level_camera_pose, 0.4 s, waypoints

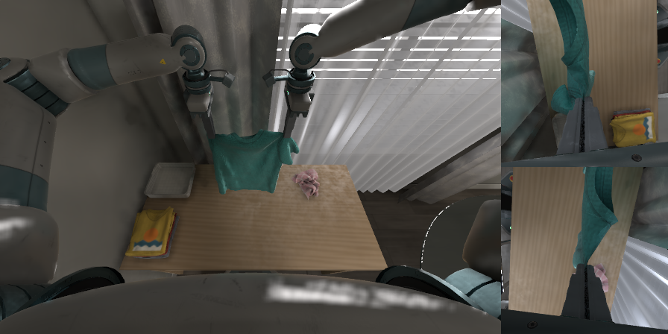R 128 409 433, 0 100 0, -1 0 100, 2. L -136 411 432, 0 100 0, 1 0 -100, 3. Base. Head 0 54. Camera 1657, 0 82 58, 100 0 0
R532602358500600500499500600002 L466603358500600500501500400003 B500500500 E500500

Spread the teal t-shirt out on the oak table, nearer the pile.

R532602358499600500499500600000 L466603358500600501500501400002 B500500499 E497501
